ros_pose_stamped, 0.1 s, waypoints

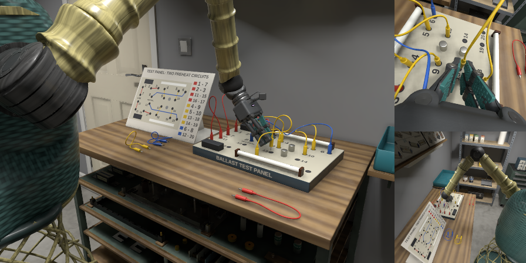R 728 -300 81, 2 -67 -75, -100 -2 0, 11. Base. Camera -119 -817 441, 67 67 -33, 70 -71 -2
pose: {position: {x: 0.7276, y: -0.2997, z: 0.0808}, orientation: {x: 0.668, y: -0.653, z: 0.256, w: 0.247}}
gripper: {position: 0.0111}
base: {forward: 0.0000, left: 0.0000, turn_left: 0.000}

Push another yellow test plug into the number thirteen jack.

pose: {position: {x: 0.7278, y: -0.3000, z: 0.0755}, orientation: {x: 0.668, y: -0.653, z: 0.257, w: 0.247}}
gripper: {position: 0.0005}
base: {forward: -0.0001, left: 0.0000, turn_left: 0.000}
